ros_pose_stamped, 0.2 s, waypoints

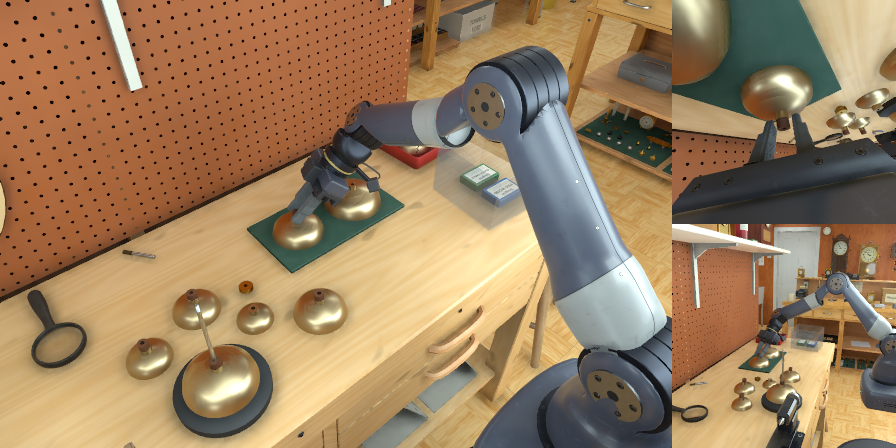R 672 79 62, 28 58 -77, -91 41 -1, 25. Base. Camera 29 487 715, 58 -46 -67, -63 -77 -2
pose: {position: {x: 0.6715, y: 0.0794, z: 0.0617}, orientation: {x: -0.510, y: 0.789, z: 0.180, w: 0.291}}
gripper: {position: 0.0254}
base: {forward: 0.0000, left: 0.0000, turn_left: 0.000}

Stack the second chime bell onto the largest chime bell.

pose: {position: {x: 0.6716, y: 0.0803, z: 0.0577}, orientation: {x: -0.510, y: 0.789, z: 0.180, w: 0.291}}
